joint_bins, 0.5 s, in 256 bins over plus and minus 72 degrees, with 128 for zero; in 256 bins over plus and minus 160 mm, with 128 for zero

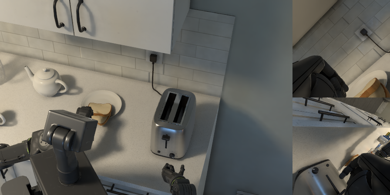R joints 50 36 -68 113 -107 36 61, 484 53 1054, 75 62 -23, -65 62 -43, 25, tips 12 13 105, 13 65 105, 6 37 62, -9 34 56, -18 33 50. L joints -53 31 30 134 -36 -49 84, 317 512 1008, 48 48 -74, -52 -52 -68, 0, tips 18 -37 67, 14 -40 104, 5 -37 63, -9 -34 56, -19 -33 50. Torso joints 818. Camera -126 -798 2490, 34 62 -71, 88 -48 1

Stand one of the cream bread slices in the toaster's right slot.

128 128 128 128 128 128 128 80 128 128 128 128 128 128 128 128 128 128 128 128 128 128 128 128 128 128 128 128 128 128 103 124 156 157 126 95 129 128 128 128 128 128 128 129 128 128 128
